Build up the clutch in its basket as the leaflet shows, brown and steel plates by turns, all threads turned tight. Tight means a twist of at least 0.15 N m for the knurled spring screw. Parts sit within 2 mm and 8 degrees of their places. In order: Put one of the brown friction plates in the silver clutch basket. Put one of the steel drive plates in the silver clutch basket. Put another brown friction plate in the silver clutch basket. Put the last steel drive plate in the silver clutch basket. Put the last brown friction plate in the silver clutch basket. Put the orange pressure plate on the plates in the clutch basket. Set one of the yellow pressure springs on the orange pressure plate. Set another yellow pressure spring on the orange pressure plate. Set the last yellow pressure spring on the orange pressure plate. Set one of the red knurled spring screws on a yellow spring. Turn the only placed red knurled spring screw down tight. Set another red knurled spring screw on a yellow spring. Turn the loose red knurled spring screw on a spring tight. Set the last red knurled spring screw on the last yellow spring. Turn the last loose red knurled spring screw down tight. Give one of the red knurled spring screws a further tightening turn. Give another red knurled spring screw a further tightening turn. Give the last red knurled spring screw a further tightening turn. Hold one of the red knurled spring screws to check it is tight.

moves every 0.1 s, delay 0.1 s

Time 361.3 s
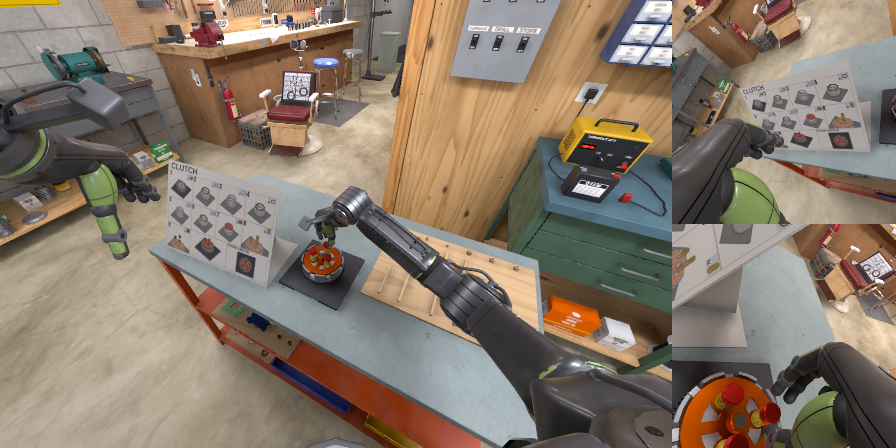C542 R496630377500600500452500588028t515526624i524568626m507568626r490540566l479539560e563601308 L433556315500600500522500403096t515512623i521394624m504394625r487393622l472396602e378539255

R501511499500495500500
R501510499
hold
R500500498
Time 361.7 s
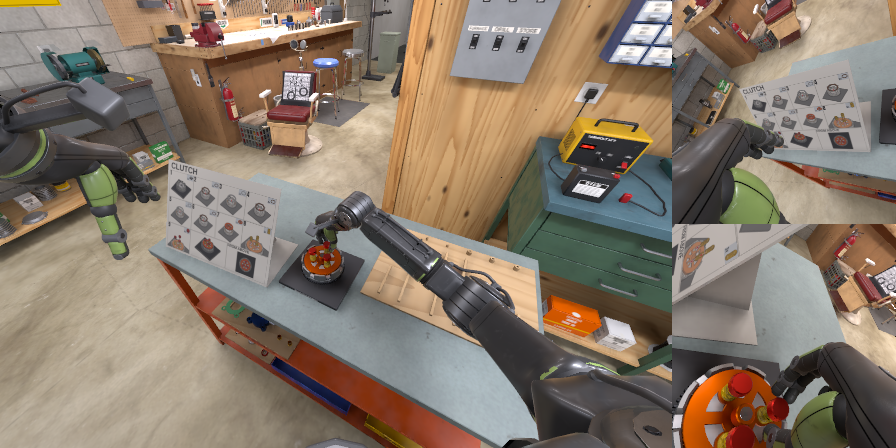C542 R496634377500600499446501584028t515526624i524568626m507568626r490540566l479539560e565602307 L433556315500600500522500403096t515512623i521394624m504394625r487393622l472396602e378539255

hold
hold
R501498500t500505500i500494500m500494500
R501497500
R501497500t500505500i500493500m500494500
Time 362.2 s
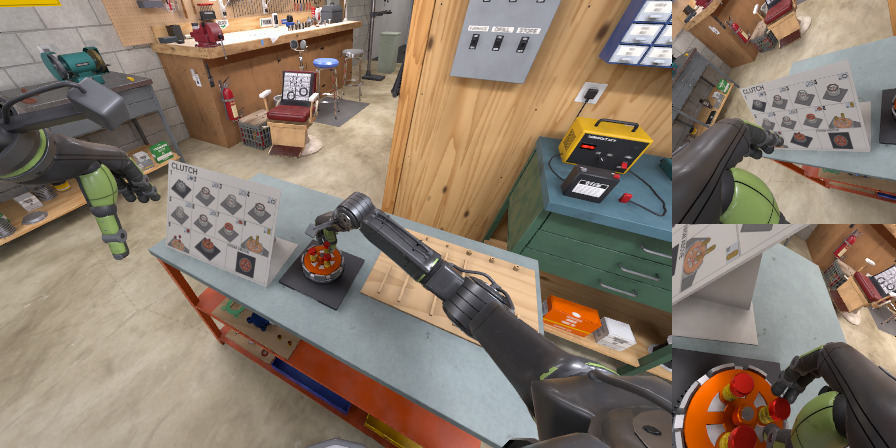C542 R496634377500600500446501584026t515526624i524567626m507567626r490540566l479539560e565602307 L433556315500600500522500403096t515512623i521394624m504394625r487393622l472396602e378539255

R501498499500502500500t500504500m500500499
R501498499500508500500t500504500i499499499e498499501
R501498499500515500500t500500499i499497499m500497499
R501498499500518500500t501511496i498491497m499490497r500500499l500500499
